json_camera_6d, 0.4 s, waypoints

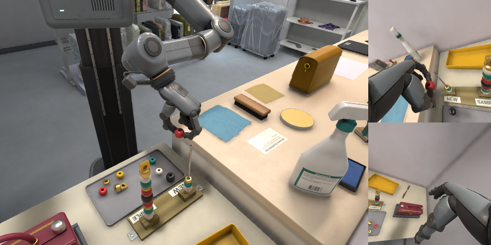R -326 -188 311, -4 79 61, 24 60 -76, 96, tips 17 -13 122, 29 106 123, 6 107 125, -18 107 121. L -8 31 597, -7 84 54, -95 -22 23, 10, tips 16 -28 108, 25 -62 109, 6 -45 63, -14 -42 56. Base. Camera 606, 4 -79 -61
{"right": {"position": [-0.326, -0.188, 0.311], "rotation": [0.969, -0.116, 0.217, 0.243, 0.602, -0.761], "gripper": 0.096, "thumb": [0.017, -0.013, 0.122], "index": [0.029, 0.106, 0.123], "middle": [0.006, 0.107, 0.125], "ring": [-0.018, 0.107, 0.121]}, "left": {"position": [-0.008, 0.031, 0.597], "rotation": [-0.314, 0.495, -0.810, -0.947, -0.224, 0.230], "gripper": 0.010, "thumb": [0.016, -0.028, 0.108], "index": [0.025, -0.062, 0.109], "middle": [0.006, -0.045, 0.063], "ring": [-0.014, -0.042, 0.056]}, "base": [0.000, 0.000, 0.000]}

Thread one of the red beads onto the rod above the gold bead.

{"right": {"position": [-0.325, -0.187, 0.310], "rotation": [0.969, -0.116, 0.217, 0.242, 0.602, -0.761], "gripper": 0.096, "thumb": [0.017, -0.013, 0.122], "index": [0.029, 0.106, 0.124], "middle": [0.006, 0.107, 0.125], "ring": [-0.018, 0.107, 0.121]}, "left": {"position": [0.027, 0.039, 0.569], "rotation": [-0.370, 0.482, -0.794, -0.926, -0.260, 0.274], "gripper": 0.000, "thumb": [0.018, -0.033, 0.106], "index": [0.024, -0.057, 0.107], "middle": [0.006, -0.045, 0.063], "ring": [-0.013, -0.042, 0.057]}, "base": [0.000, 0.000, 0.000]}
